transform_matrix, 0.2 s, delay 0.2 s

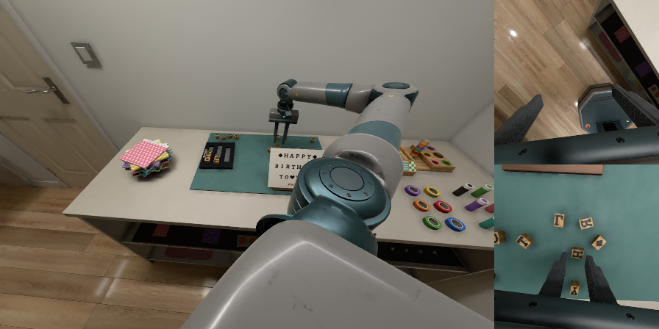R 356 -729 59, 0 0 -100, 91 42 0, 32. L 579 218 263, 0 0 -100, 0 -100 0, 128. Base. Head -55 46. Camera 100 -68 590, 40 -57 -72, -82 -57 0
right matrix: -0.423 0.906 -0.001 0.356 0.906 0.423 -0.001 -0.729 -0.001 -0.002 -1.000 0.059; gripper: 0.032
left matrix: 1.000 0.002 -0.002 0.579 0.002 -1.000 0.001 0.218 -0.002 -0.001 -1.000 0.263; gripper: 0.128
base: 0.000 0.000 0.000
head: -0.961 0.799

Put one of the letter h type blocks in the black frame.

right matrix: -0.423 0.906 -0.001 0.358 0.906 0.423 -0.002 -0.728 -0.001 -0.002 -1.000 0.034
left matrix: 1.000 0.001 -0.001 0.579 0.001 -1.000 0.000 0.218 -0.001 0.000 -1.000 0.263
